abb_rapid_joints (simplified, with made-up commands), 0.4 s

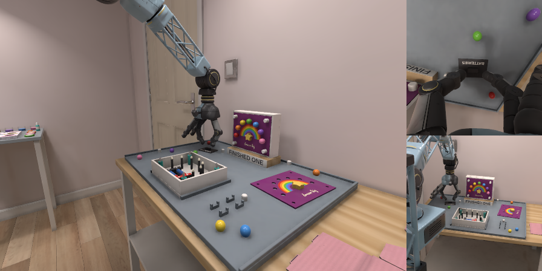R joints -15 68 2 62 -2 50 -99, 885 242 61, 0 1 -100, -44 90 1, 36, tips 0 -31 176, 30 125 157, 0 29 178, -30 125 157. Torso joints 614. Camera 521 -548 280, 39 90 -22, 92 -40 -1
MoveAbsJ [-15.0,68.0,2.3,62.1,-1.9,49.9,-99.1], v10, fine, tool0;
g_MoveTo 36.1;
Set_thumb [0.0,-30.7,176.2];
Set_index [30.3,124.9,156.9];
Set_middle [0.0,28.7,177.9];
Set_ring [-30.3,124.9,156.6];
Set_torso [613.7];

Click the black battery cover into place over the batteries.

MoveAbsJ [-14.8,69.3,2.4,61.2,-2.2,49.5,-99.6], v40, fine, tool0;
g_MoveTo 36.3;
Set_thumb [0.0,-30.9,176.1];
Set_index [30.3,124.3,156.7];
Set_middle [0.0,28.8,177.8];
